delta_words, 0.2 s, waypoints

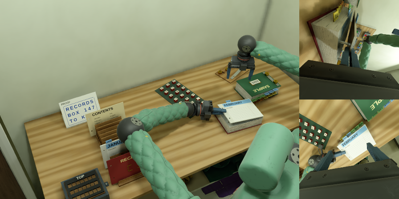R 468 1130 1330, 0 100 0, 100 0 -9, 102. L 399 1303 1238, 100 9 -1, 9 -100 4, 5. Base. Camera 1388, 0 70 72, 100 1 0

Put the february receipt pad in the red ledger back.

R right 0 L right 1 down 7 tipright 1 close 4 B500500500
